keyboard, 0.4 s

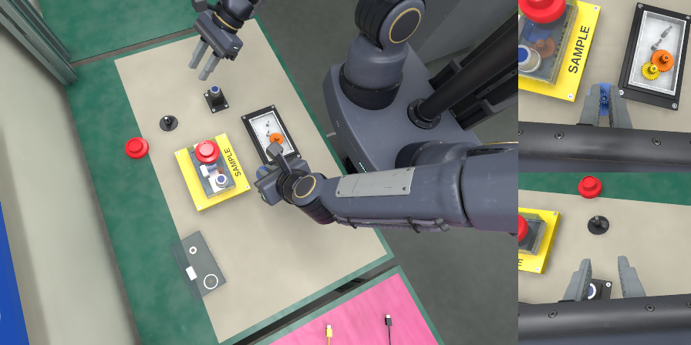R -107 568 443, -52 74 -42, -62 0 79, 32. L 61 619 199, -32 82 47, 83 0 56, 10. Camera 687, 7 95 30, 100 -7 0

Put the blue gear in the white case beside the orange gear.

L> d17 r5 w87 x10
